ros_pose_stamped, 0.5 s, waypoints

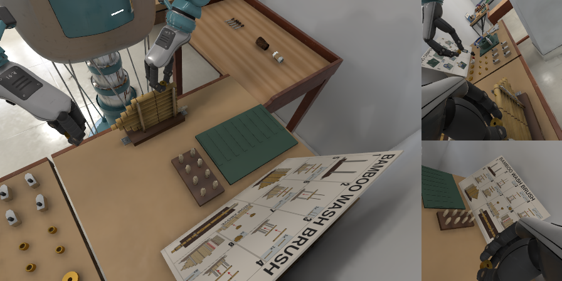R 476 -195 220, 0 0 -100, 87 49 0, 10, tips 15 33 124, 24 57 126, 5 58 126. L 393 41 157, 0 1 -100, -35 94 1, 10, tips 17 -35 124, 23 -60 125, 6 -59 125. Base. Camera 802 -163 586, -39 39 -84, 60 80 9
right_pose: {position: {x: 0.4756, y: -0.1946, z: 0.2198}, orientation: {x: -0.504, y: -0.864, z: 0.000, w: 0.000}}
right_gripper: {position: 0.0098}
right_thumb: {thumb_x: 0.0151, thumb_y: 0.0325, thumb_z: 0.1242}
right_index: {index_x: 0.0239, index_y: 0.0567, index_z: 0.1259}
right_middle: {middle_x: 0.0055, middle_y: 0.0579, middle_z: 0.1257}
left_pose: {position: {x: 0.3932, y: 0.0407, z: 0.1568}, orientation: {x: -0.175, y: 0.985, z: 0.005, w: 0.001}}
left_gripper: {position: 0.0098}
left_thumb: {thumb_x: 0.0165, thumb_y: -0.0348, thumb_z: 0.1240}
left_index: {index_x: 0.0233, index_y: -0.0598, index_z: 0.1252}
left_middle: {middle_x: 0.0058, middle_y: -0.0595, middle_z: 0.1249}
base: {forward: 0.0000, left: 0.0000, turn_left: 0.000}

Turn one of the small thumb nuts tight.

right_pose: {position: {x: 0.4757, y: -0.1946, z: 0.2200}, orientation: {x: -0.504, y: -0.864, z: 0.001, w: 0.001}}
right_gripper: {position: 0.0000}
right_thumb: {thumb_x: 0.0162, thumb_y: 0.0422, thumb_z: 0.1210}
right_index: {index_x: 0.0233, index_y: 0.0515, index_z: 0.1243}
right_middle: {middle_x: 0.0054, middle_y: 0.0539, middle_z: 0.1241}
left_pose: {position: {x: 0.3956, y: 0.0406, z: 0.1571}, orientation: {x: 0.135, y: 0.991, z: 0.003, w: 0.002}}
left_gripper: {position: 0.0000}
left_thumb: {thumb_x: 0.0145, thumb_y: -0.0426, thumb_z: 0.1211}
left_index: {index_x: 0.0226, index_y: -0.0559, index_z: 0.1241}
left_middle: {middle_x: 0.0058, middle_y: -0.0552, middle_z: 0.1231}
base: {forward: -0.0001, left: 0.0000, turn_left: 0.000}
